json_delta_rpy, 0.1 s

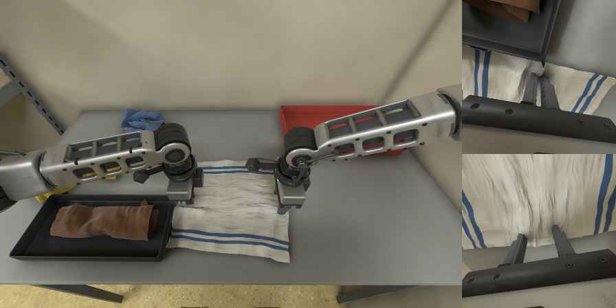R 367 -129 14, 0 0 -100, 100 -1 0, 44. L 378 109 13, 0 0 -100, 100 0 0, 8. Base. Head 0 49. Camera 118 0 488, 66 0 -75, 0 -100 0

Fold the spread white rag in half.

{"left": {"grip": 0.05}}
